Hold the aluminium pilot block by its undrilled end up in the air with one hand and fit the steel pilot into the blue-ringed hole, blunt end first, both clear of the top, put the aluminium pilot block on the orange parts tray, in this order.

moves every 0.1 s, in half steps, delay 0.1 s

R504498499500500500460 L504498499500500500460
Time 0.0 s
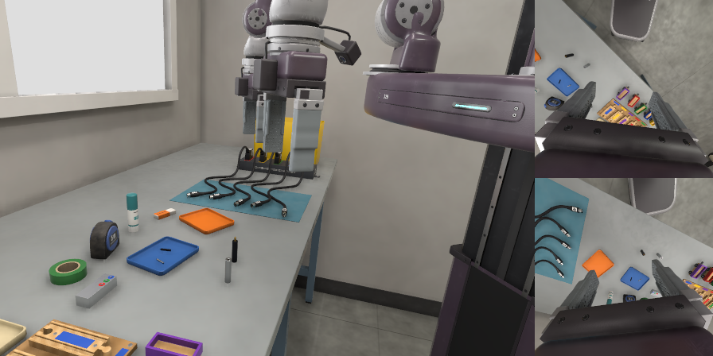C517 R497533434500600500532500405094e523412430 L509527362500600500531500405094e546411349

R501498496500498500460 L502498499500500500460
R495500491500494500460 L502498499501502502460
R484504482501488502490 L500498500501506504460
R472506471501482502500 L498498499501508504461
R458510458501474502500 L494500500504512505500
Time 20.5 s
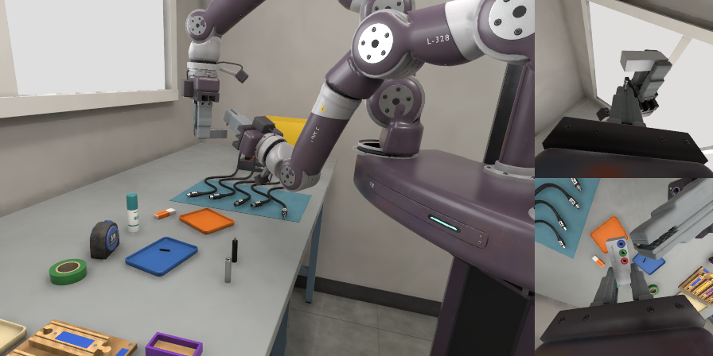C517 R465536445498600499543500410026e524444433 L481524448433462564430500428003e546487383

L496500507
L498500507
L498502507
L498500507
L499502504
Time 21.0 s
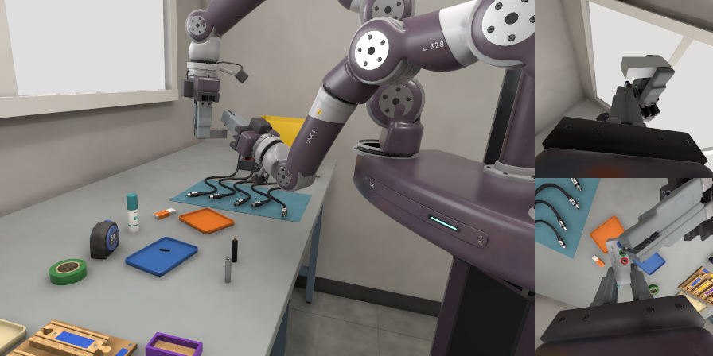C517 R465536445498600499543500410026e524444433 L479524450433462564430500428003e546489384

L501504502
L502504499
L504502499
L503502497501500502500
L503502497
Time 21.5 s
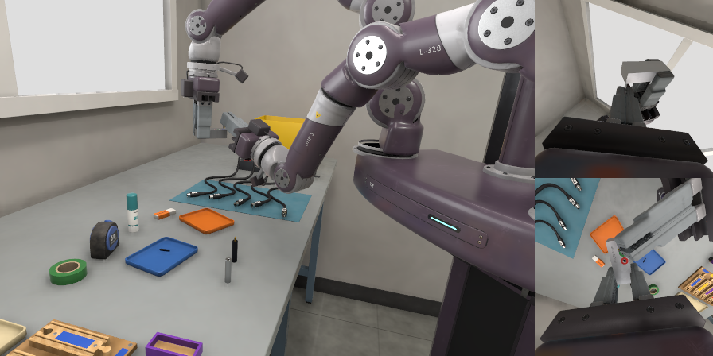C517 R465536445498600499543500410026e524444433 L479526451433462564430500428003e545491384

L504502499
L504504499
L504504499
L501504498
hold
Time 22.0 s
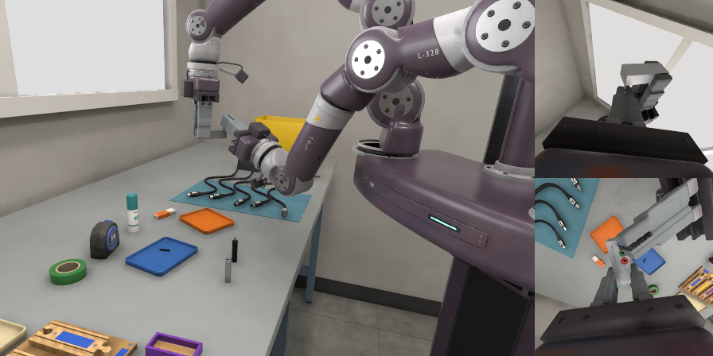C517 R465537445498600499543500410026e524444433 L479527451434462564430500428003e545492385

L504502499
L504502499
L504504499
hold
L504504499
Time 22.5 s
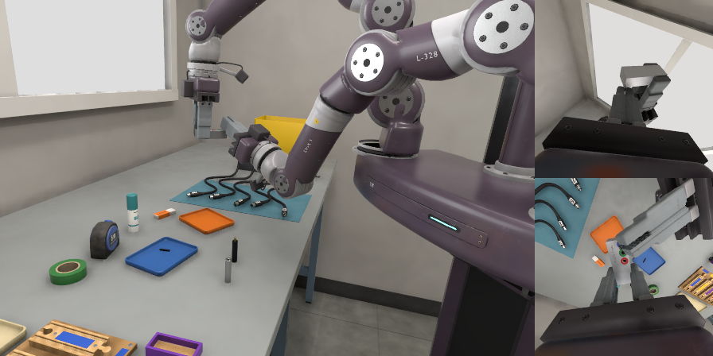C517 R465537445497600499543500410026e524444433 L479528451434462564430500428003e545493385

hold
L502502499
hold
hold
hold
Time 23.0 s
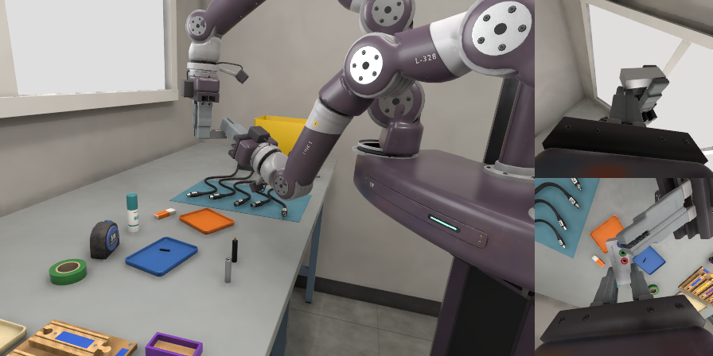C517 R465537445497600499544500410026e524444433 L479529451434462564430500428003e545494385

L504498499500500500512
hold
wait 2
L503496497
L506498494
L513500488
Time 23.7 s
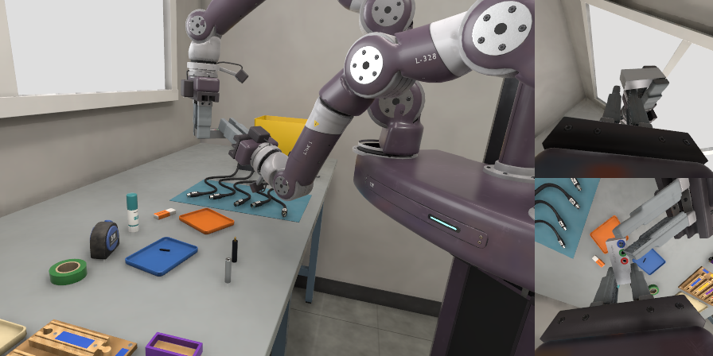C517 R465536445498600499543500410026e524444433 L479529451434462564430500428015e545494385

L525502478
L534500469
L542494460
Re498502501 L547486454e508466491
R502502501500504500500 L543480457
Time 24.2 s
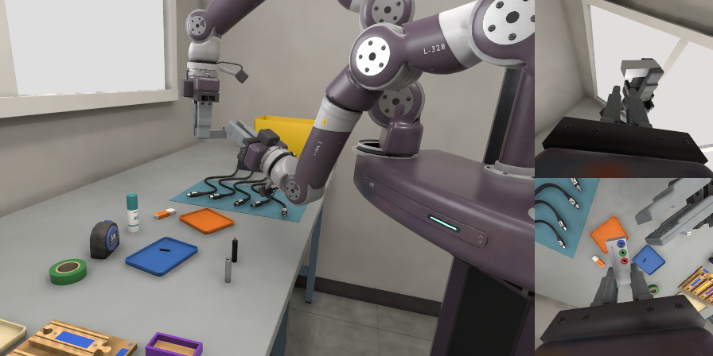C517 R465536445498600499543500410026e524444433 L485529445433462564430500428015e547491383

R504508505500510500500 L536478466
R504522511500520500500 L525482478
R503534516500530500500 L517486486
R501550525501544502500 L508492493
R501564531501558502500
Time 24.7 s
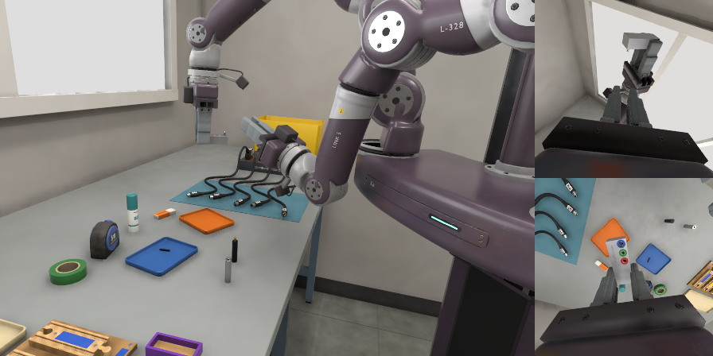C517 R465541448498600499531499405026e522446434 L493526437433462564430500428015e549483381

R501580537500568500500
R502592541500572500500
R503598543501572502500
R504600541502570501500
R502596535502564501500
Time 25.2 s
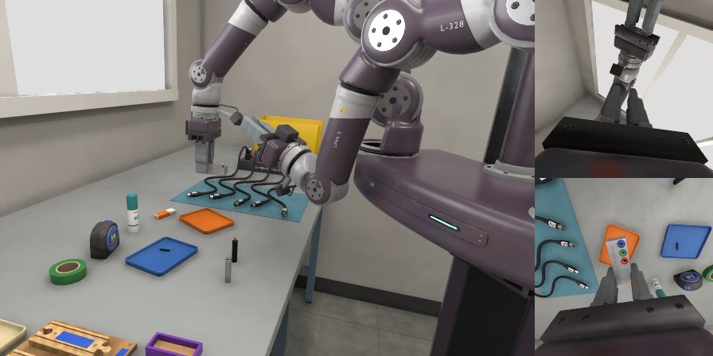C517 R464563458498600500473499404026e513458442 L493525437433462564430500428015e549483381

R502592529501554502500
R503580522501540504500
R503568516501528502500
R502548508501516502500
R503532503501508502500
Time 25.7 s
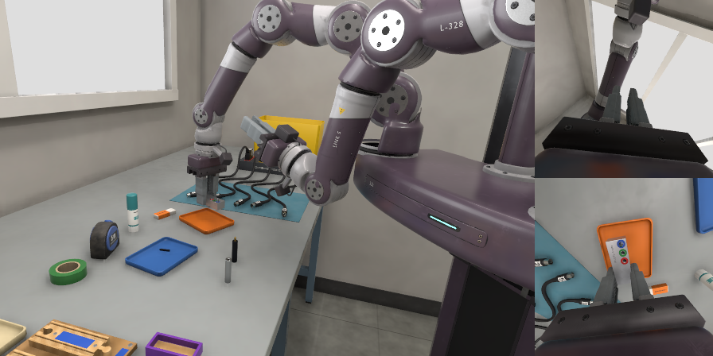C517 R464586465498600501435500424026e504473449 L493525437434462564430500428015e549483381

R502516499
R502508499
hold
hold
hold
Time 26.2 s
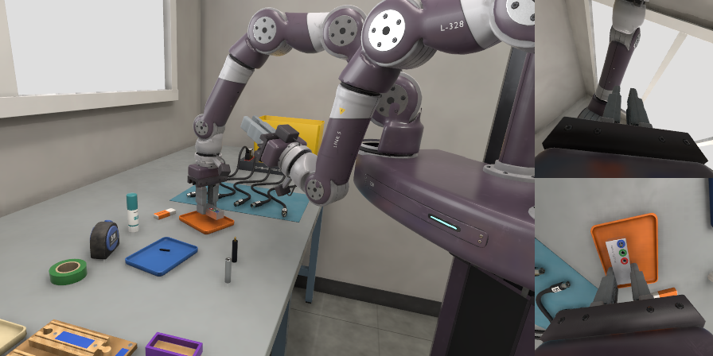C517 R464592466498600501432499427026e503478450 L493525437434462564430500428015e549483381

hold
hold
R501496498
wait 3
R502500499
R502504499
R501508498
R501508498
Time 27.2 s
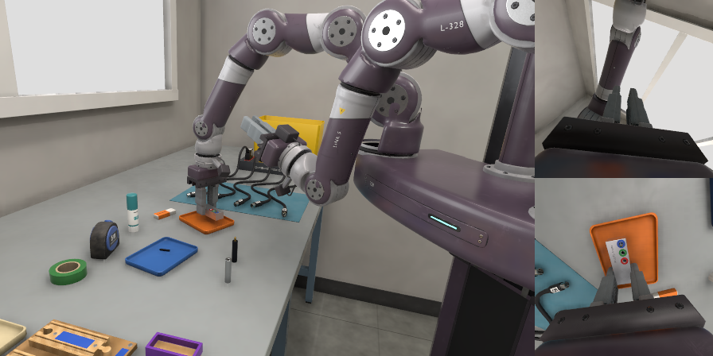C517 R464592465498600501432499427026e503478450 L493525437434462564430500428015e549483381

R504508499
R504506499
R502504499
R502502499
R502502499
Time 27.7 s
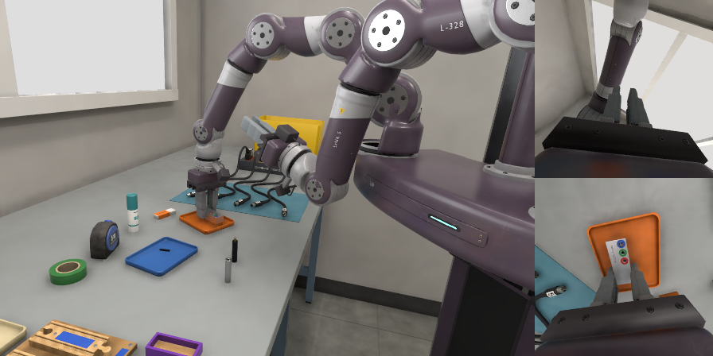C517 R464595465498600501432499427026e502480450 L493525437434462564430500428015e549483381

R503502497
R503502497
R504502499
R502504499
R502496499
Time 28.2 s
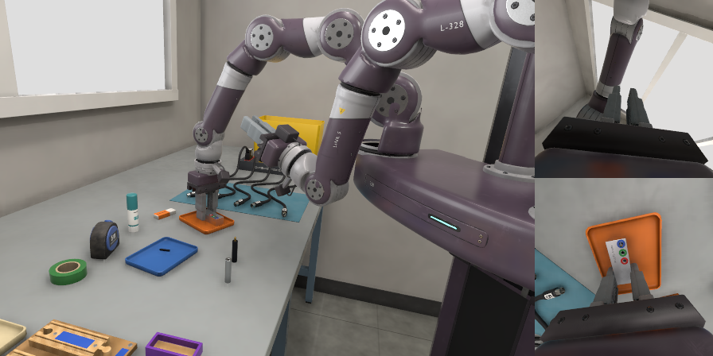C517 R464596465498600501432499427026e502481450 L493525437434462564430500428015e549483381

hold
hold
hold
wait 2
R504498499500500500516
hold
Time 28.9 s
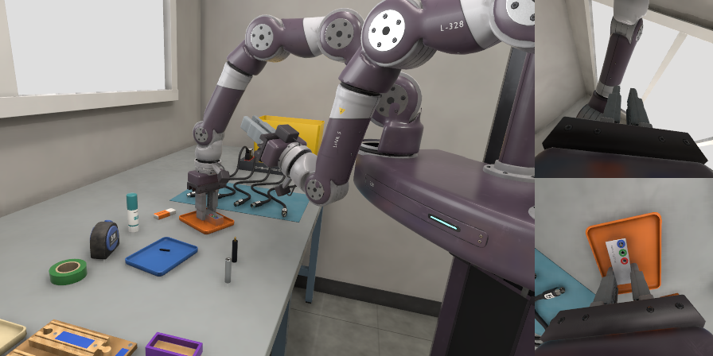C517 R464596465498600501432499427026e502481450 L493525437434462564430500428015e549483381

hold
hold
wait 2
R501490498
R501480498
R502462499
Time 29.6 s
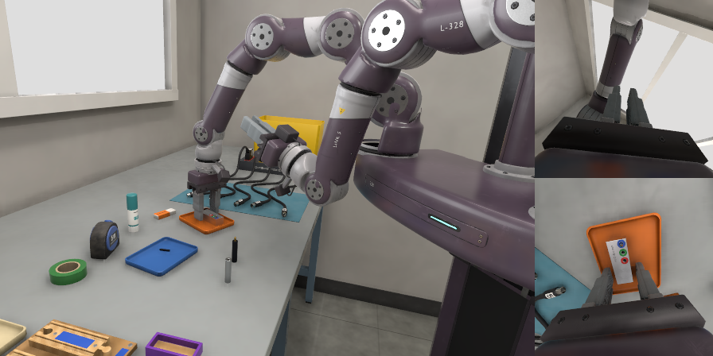C517 R464595465498600501432499427042e502481450 L493525437434462564430500428015e549483381

R502446499
R502428499
R502418499
R502422499
R502436499
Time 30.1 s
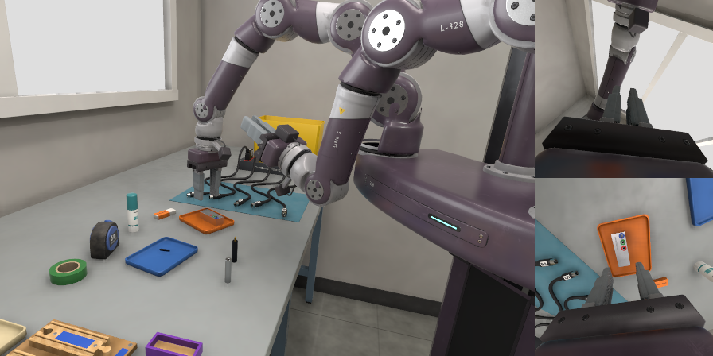C517 R464579465497600501432499427042e506470448 L493525437434462564430500428015e549483381

R502456499
R500472500
R501486498
hold
hold
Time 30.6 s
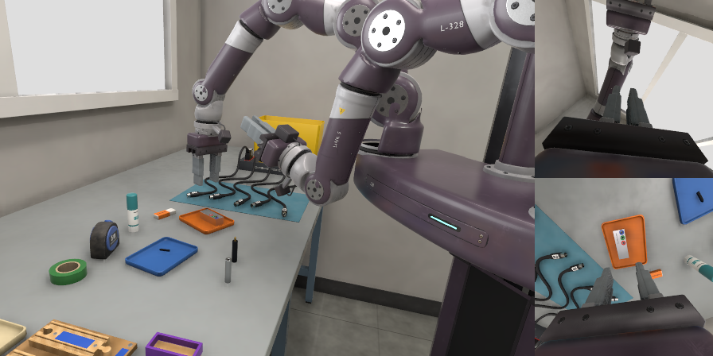C517 R464571465498600501432499427042e510463447 L493525437434462564430500428015e549483381

R504498499
hold
hold
hold
hold
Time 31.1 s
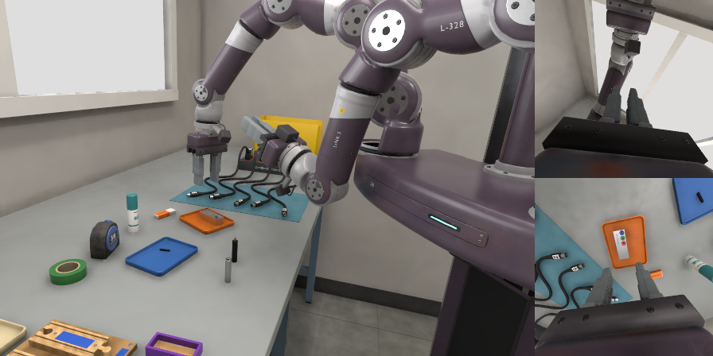C517 R464571465498600501432499427042e510463447 L493525437434462564430500428015e549483381

hold
hold
hold
hold
hold
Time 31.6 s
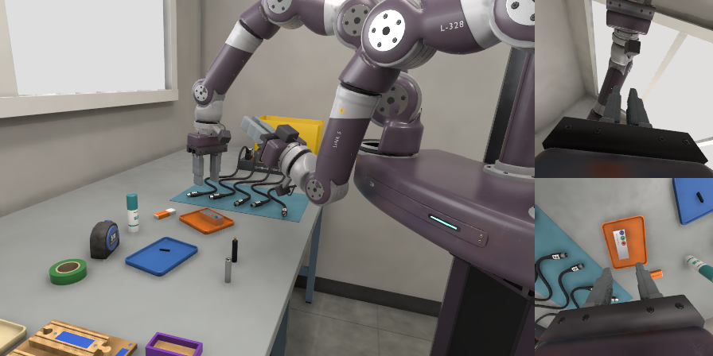C517 R464571465498600501432499427042e510463447 L493525437434462564430500428015e549483381

done
